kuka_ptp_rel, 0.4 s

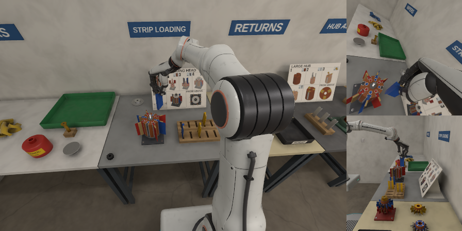R joints -5 16 86 18 59 -77, 691 165 298, 6 3 -100, 66 75 6, 0, tips 21 56 176, 33 79 178, 8 76 177, -14 60 79, -31 59 72. Torso joints 505. Base. Camera 24 150 756, 72 -6 -69, -9 -100 0

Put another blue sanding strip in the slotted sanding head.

PTP_REL {A1 -2.41, A2 3.21, A3 -2.39, A4 0.61, A5 1.75, A6 -4.01}
